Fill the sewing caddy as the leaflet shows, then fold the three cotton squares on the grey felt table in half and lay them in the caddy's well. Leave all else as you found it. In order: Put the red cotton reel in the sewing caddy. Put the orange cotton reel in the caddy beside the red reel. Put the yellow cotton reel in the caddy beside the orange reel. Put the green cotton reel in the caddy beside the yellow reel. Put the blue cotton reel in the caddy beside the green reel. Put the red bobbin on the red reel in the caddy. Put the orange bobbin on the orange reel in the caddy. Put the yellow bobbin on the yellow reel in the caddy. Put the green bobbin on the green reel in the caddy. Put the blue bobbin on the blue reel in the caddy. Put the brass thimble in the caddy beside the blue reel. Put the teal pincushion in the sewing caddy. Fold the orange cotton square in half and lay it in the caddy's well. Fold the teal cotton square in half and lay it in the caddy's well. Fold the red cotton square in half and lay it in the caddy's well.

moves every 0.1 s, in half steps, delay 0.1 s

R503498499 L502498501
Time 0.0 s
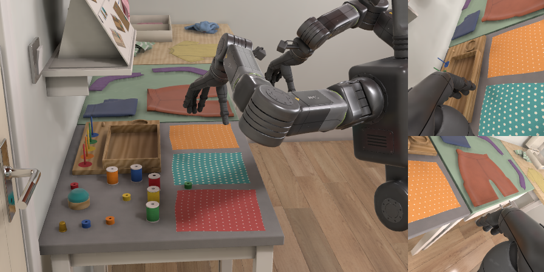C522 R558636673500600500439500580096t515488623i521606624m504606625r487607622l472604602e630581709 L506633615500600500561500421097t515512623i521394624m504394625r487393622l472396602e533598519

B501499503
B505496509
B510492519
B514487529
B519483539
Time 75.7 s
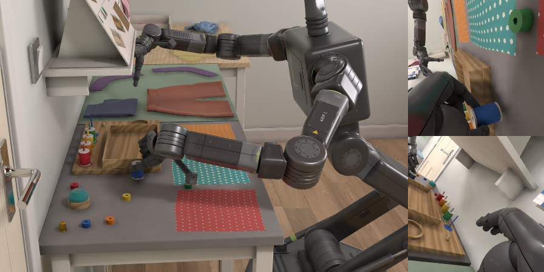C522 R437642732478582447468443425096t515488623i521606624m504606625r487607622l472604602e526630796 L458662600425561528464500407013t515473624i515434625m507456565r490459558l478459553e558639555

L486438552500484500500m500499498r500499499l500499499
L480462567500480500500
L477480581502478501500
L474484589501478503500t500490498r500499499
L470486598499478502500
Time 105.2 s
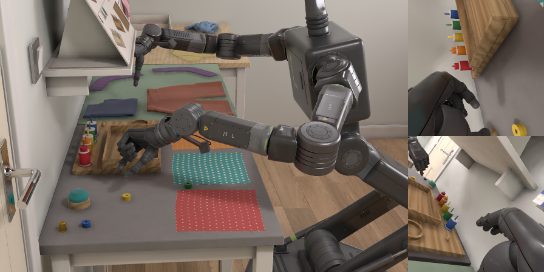C522 R437642732477582447468443425096t515488623i521606624m504606625r487607622l472604602e526630796 L452659581437570467547500411020t515477624i515429625m506457574r490460566l479461559e564629550

L513538466500496500500
L508524480
hold
hold
L502498501
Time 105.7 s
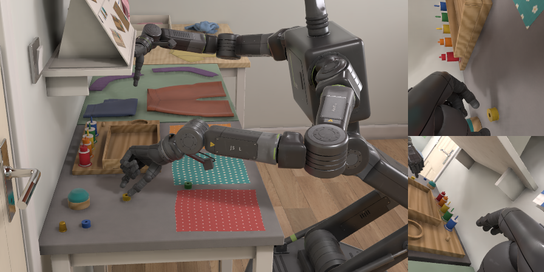C522 R437642732477582447468443425096t515488623i521606624m504606625r487607622l472604602e526630796 L454666575438571466549500413020t515477624i515429625m506457574r490460566l479461559e569630549

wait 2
L502502501
L502508501
L500518500
L500520500
L502518501500502500500
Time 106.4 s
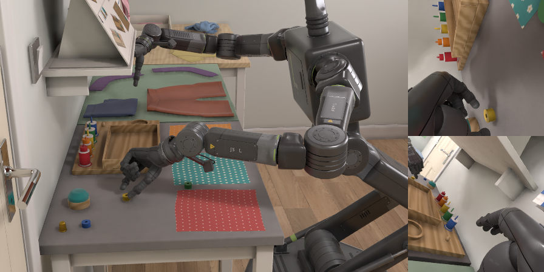C522 R437642732477582447468443425096t515488623i521606624m504606625r487607622l472604602e526630796 L454668575438571466549500413020t515477624i515429625m506457574r490460566l479461559e568630549

L502510501
hold
hold
L502498501t500498500i500502500
Lt500492500i500508500
Lt500489500i500511500
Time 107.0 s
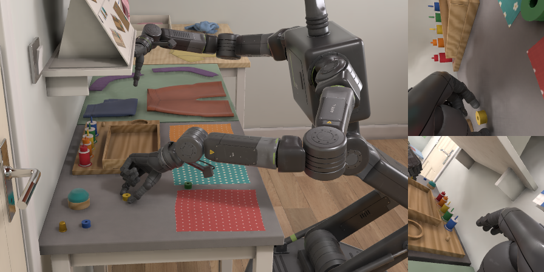C522 R437642732477582447468443425096t515488623i521606624m504606625r487607622l472604602e526630796 L454671575438571466548500412019t515477624i515429625m506457574r490460566l479461559e568631549

Lt501497499i501504499
Lt501495499i501505499m500500497r500500497l500500498
hold
Lm500500497r500500497l501500497
Li500504499m500500497r500500497
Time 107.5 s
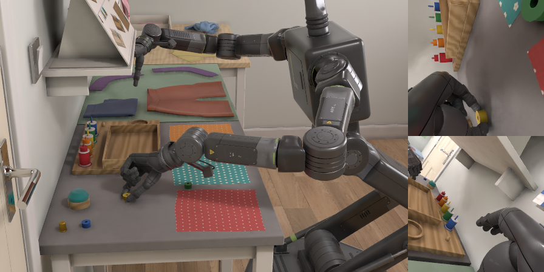C522 R437642732477582447468443425096t515488623i521606624m504606625r487607622l472604602e526630796 L454671575438571466548500412008t515469624i516437625m506456572r490460563l478461558e568631549

Li500505499m500500497l501499498
Lt500496499m500500497r500499498l500499498
hold
L502496501
L502478501
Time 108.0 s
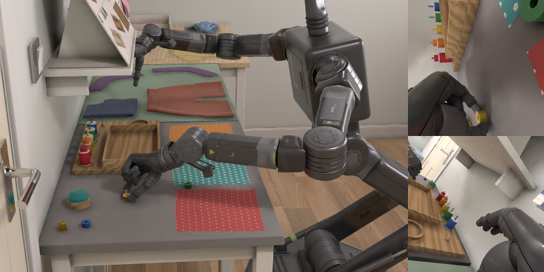C522 R437642732477582447468443425096t515488623i521606624m504606625r487607622l472604602e526630796 L454671575438571466548500412007t515469624i515438625m507456568r490459560l479460554e568631549

L500458504
L495442519500502500500
L489438539500504500500
L481444564500506500500e459492512
L477456579500508500500
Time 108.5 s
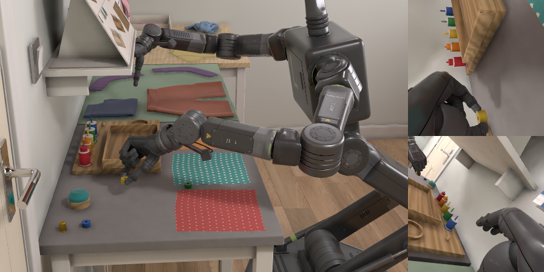C522 R437642732477582447468443425096t515488623i521606624m504606625r487607622l472604602e526630796 L452660581437571467546500411007t515469624i515438625m507456567r490459560l479460554e566630550

L475468585498508499500
L474476582500506500500
L474482582500506500500
L473484584500508500500
L472486588500508500500
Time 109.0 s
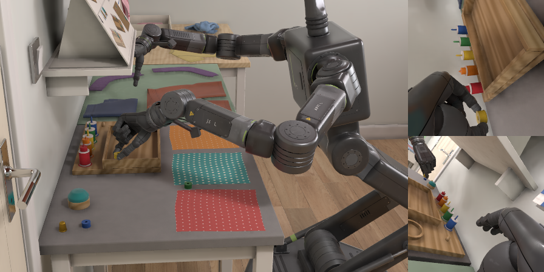C522 R437642732477582447468443425096t515488623i521606624m504606625r487607622l472604602e526630796 L445654602436571471541499409007t515469624i515438625m507456567r490459560l479460554e552630556

L472486588500508500500
L467488588500508500500
L466488586499508502500
L464492580501508503500e443494551
L462494575502508501500e447494552
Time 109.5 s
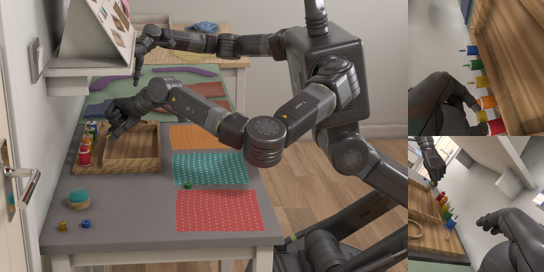C522 R437642732478582447468443425096t515488623i521606624m504606625r487607622l472604602e526630796 L437651625434571476534499406007t515469624i515438625m507456567r490459560l479460554e537632567

L460494568500506500500t500495499i501505498r500499499
L456498562500506500500t500496499m500500499
L450498551i501504499
L446500539t500494499i501505499
L453500527t500493499i501507499m500499499r500500499l500499499
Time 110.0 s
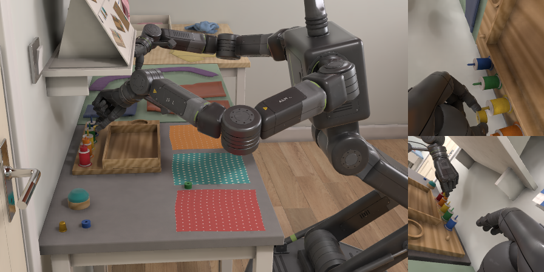C522 R437642732478582447468443425096t515488623i521606624m504606625r487607622l472604602e526630796 L424651642433571479529499404007t515469624i516438625m507456567r490458559l479460554e524631582

L466500517t501492498i501508498m500499498r500499498l500499498
L483498506t501492498i501509497m500499498
Lt500495499i500506498m500500498
Lt500496499i500504499m500501500
L503498499m500501501r500501501l500500501
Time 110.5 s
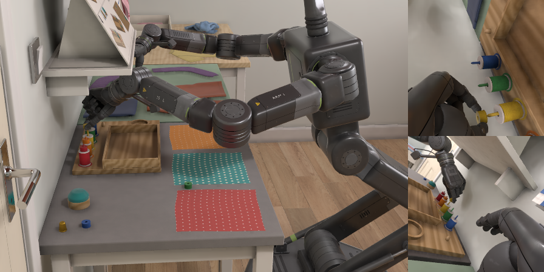C522 R437642732477582447468443425096t515488623i521606624m504606625r487607622l472604602e526630796 L418651645433571479529500404007t515469624i515438625m507455564r490457558l478459552e519630590

Lm500500502
hold
L503500499
L503504497
L503508497
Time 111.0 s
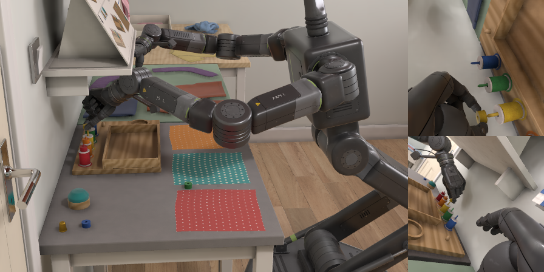C522 R437642732477582447468443425096t515488623i521606624m504606625r487607622l472604602e526630796 L418652645433571479529500404007t515468624i515437625m507456566r490458559l478459553e519630590

L503508499
L503508499
L503510499
L503508499
L503508499
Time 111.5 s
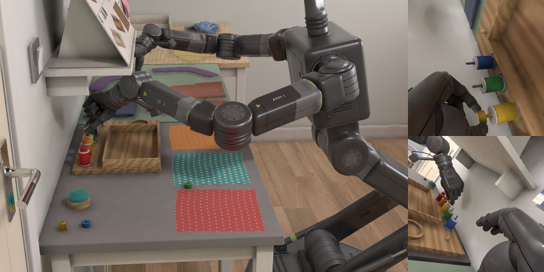C522 R437642732477582447468443425096t515488623i521606624m504606625r487607622l472604602e526630796 L418655645433571479529500404008t514469624i515438625m507456566r490458559l478459553e520631590

L501510498
L501510498t501495499m500500501r500500501l501501501
L501506498t501496499
L503502499t501495499
hold
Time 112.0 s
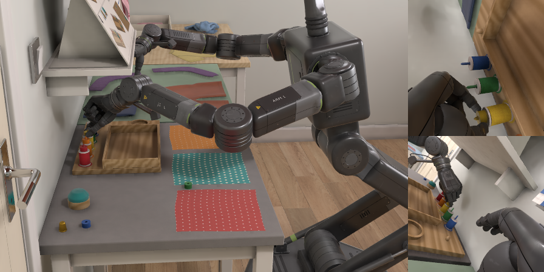C522 R437642732478582447468443425096t515488623i521606624m504606625r487607622l472604602e526630796 L418657645433571479529500404008t515469624i515438625m507456567r490458559l479460554e520632590

hold
Lt500497499i501503499
Lt500499500i500501500
Lt500501500i500499500
Lt500501500
Lt500502500i500498500
Lt500503500i499497500
Lt500505500i499494500m500500501r500500501l500500501
Li500495500m500500502r500500502l500501502
Lt500503500r500500503l500502503
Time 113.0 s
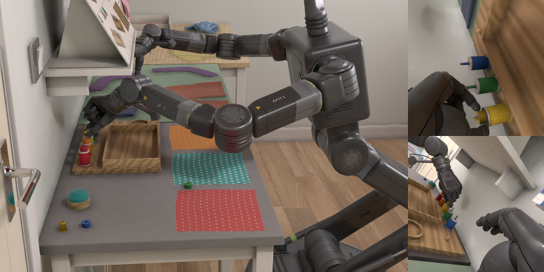C522 R437642732478582447468443425096t515488623i521606624m504606625r487607622l472604602e526630796 L418657645433571479529500404014t515473624i515433625m507456567r490458560l479460554e520633590

Lm500500502r499500503
L501498498m500500502l500500502
Lr500500502l501500502
Lm499500502
Lm499500502l500500501
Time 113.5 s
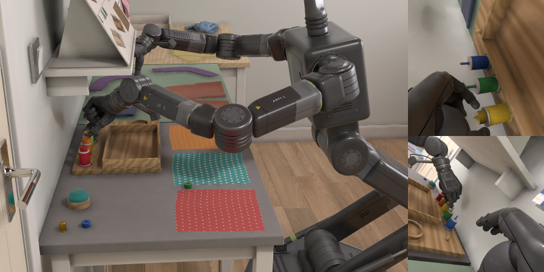C522 R437642732477582447468443425096t515488623i521606624m504606625r487607622l472604602e526630796 L418657645433571479529500404018t515476624i515430625m507456570r490459564l479462559e520633590

Lm500500502r500501501l500499501
Lm500500502
L510488502m500500502r500501501
L525472508
L541462510500498500500
L557466509500494500500m500500501
L564478501500486500500
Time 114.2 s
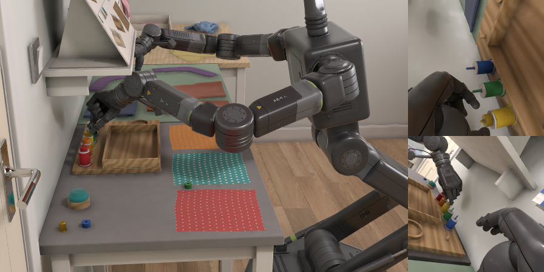C522 R437642732478582447468443425096t515488623i521606624m504606625r487607622l472604602e526630796 L422653646433571479530500405018t515476624i515430626m506456574r490460566l479461560e521631588

L566490490500480500500
L568498475500476500500e528506462
L571500461500474500500e531506459
L571502451500472500500e537506456
L570502442500472500500
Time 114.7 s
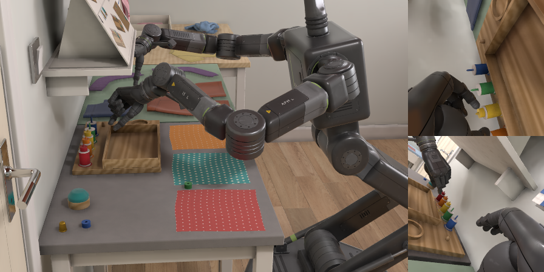C522 R437642732478582447468443425096t515488623i521606624m504606625r487607622l472604602e526630796 L439650642437571467546500411018t515476624i515430626m506456574r490460566l479461560e528633578

L569502433500474500500
L570506426500474500500
L571506423500472500500
L569506422501472498500
L569506422501472498500
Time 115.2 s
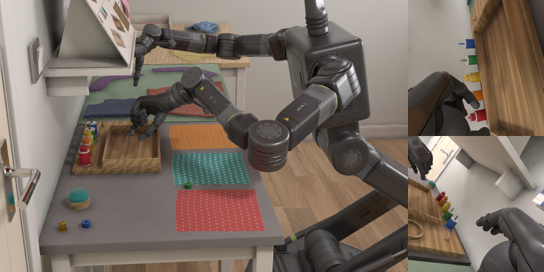C522 R437642732478582447468443425096t515488623i521606624m504606625r487607622l472604602e526630796 L457652625446570454566501425018t515476624i515430626m506456574r490460566l479461560e540634565

L568506426498474499500
L566508431498474499500t500501500
L566510436499474497500
L564516441500474500500
L563526449500476500500
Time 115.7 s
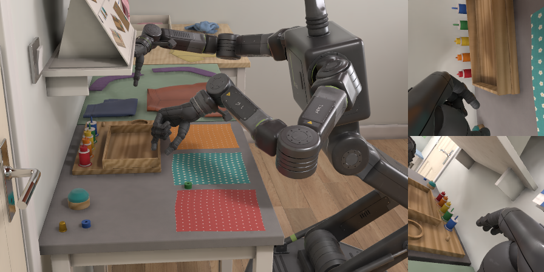C522 R437642732478582447468443425096t515488623i521606624m504606625r487607622l472604602e526630796 L475654606459571442581500442019t515476624i515430626m506456574r490460566l479461560e556633554

L556536455500478500500
L552542460499480497500e544492481
L543540467498484499500
L534532475500488500500
L521520485
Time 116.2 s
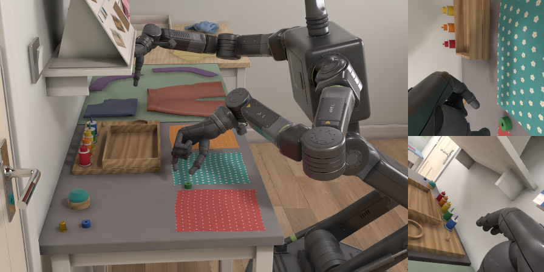C522 R437642732478582447468443425096t515488623i521606624m504606625r487607622l472604602e526630796 L489663594470570436591500458019t515477624i515430626m506456574r490460566l479461560e569632549

L509508493500498500500
hold
hold
hold
hold
hold
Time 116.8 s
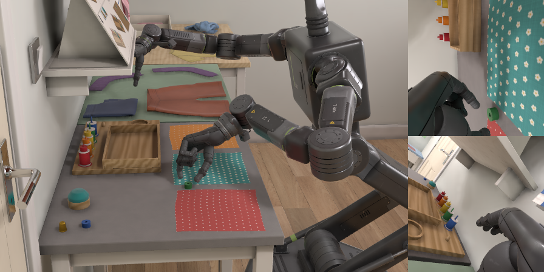C522 R437642732477582447468443425096t515488623i521606624m504606625r487607622l472604602e526630796 L492666592472571435592500460019t515477624i515430626m506456574r490460566l479461560e572631548

L501498503
hold
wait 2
L503502499
L503510499
L503518499
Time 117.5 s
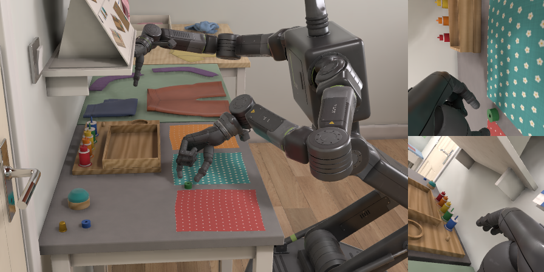C522 R437642732477582447468443425096t515488623i521606624m504606625r487607622l472604602e526630796 L492666592472571435592500460019t515477624i515430626m506456574r490460566l479461560e571632548

L500520500500498500500
L502516501
L503510499
L503504499
hold
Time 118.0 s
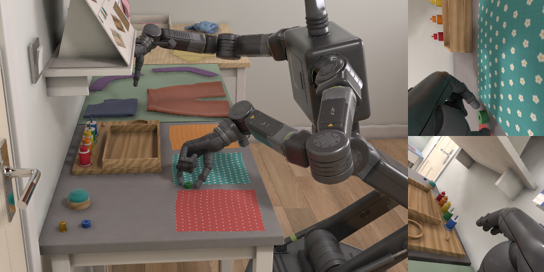C522 R437642732478582447468443425096t515488623i521606624m504606625r487607622l472604602e526630796 L492671592472571435592500461019t515477624i515430626m506456574r490460566l479461560e571633549

hold
Lt501497500i500503500
Lt500491500i500509500
Lt501498500i500502500
Lt501493498i501507498m500500498r500500499l500500499
Lt500497500i500505500m500501500r500500501l501500500
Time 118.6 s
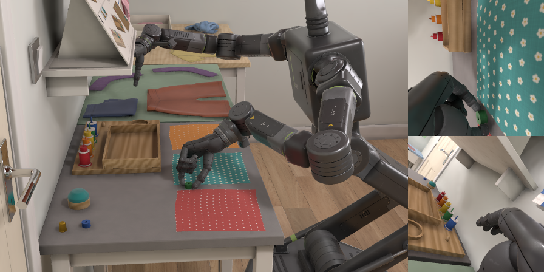C522 R437642732477582447468443425096t515488623i521606624m504606625r487607622l472604602e526630796 L492671592472571435592500461012t515472624i516435626m506456574r490460566l479461560e572633549

Li500503500r500500501l501500500
Lt500501500i499500500m500500501
Lt501495498i501504498m500500498r500500498l500500498
Lt501491497i501508497m500500497r500500497
Lm500500497r500500497l500500497
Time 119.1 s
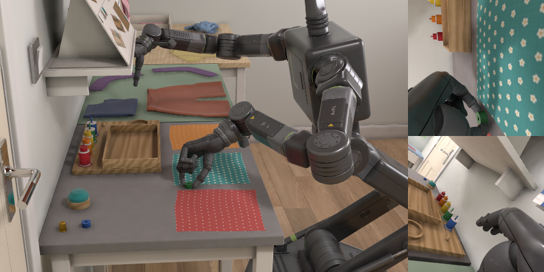C522 R437642732477582447468443425096t515488623i521606624m504606625r487607622l472604602e526630796 L492671592472571435592500461008t516469624i516438625m506457573r490460565l479461559e572633549

Lt500490498i501509498m500500497r500500497
Lm500500497r500500497l501500497
Li501510497m500500497r500500497
Lm500500497r500500497l500499498
Lm500500497r500500497l500500498
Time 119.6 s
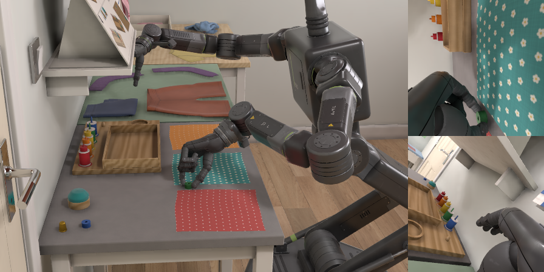C522 R437642732477582447468443425096t515488623i521606624m504606625r487607622l472604602e526630796 L492671592472571435592500461006t515468624i515438625m506456568r490460560l479461555e572633549

hold
L502488501t501490497m500500497r500499498l500499498
L502466501
L492444510500506500500
L475430527501514498500i502510497m500499498r499499499l500499499
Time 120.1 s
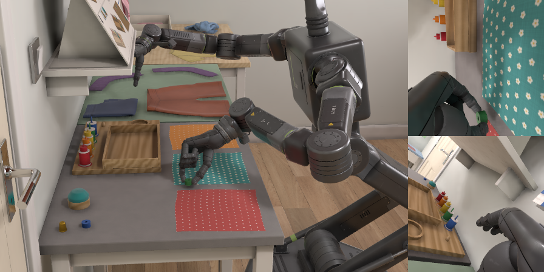C522 R437642732478582447468443425096t515488623i521606624m504606625r487607622l472604602e526630796 L492667592472571435592500461006t515468624i515439625m507456564r491459557l479459552e571633549

L456436545501520498500
L443450557500522500500
L439468562500524500500r500498499
L438478564500526500500
L440484565499528502500e443504529
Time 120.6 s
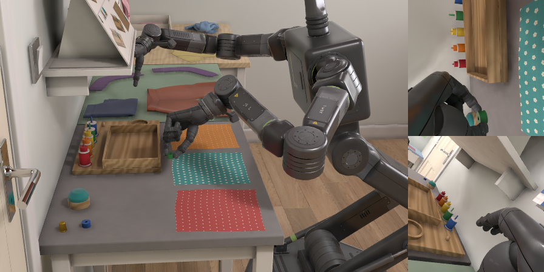C522 R437642732478582447468443425096t515488623i521606624m504606625r487607622l472604602e526630796 L478655605461571441583499444007t515468624i516439625m507455563r490458556l478458551e558633553

L440486565499528502500
L438488566502528501500
L436490569502530501500
L434490569502530501500
L432490568499530502500
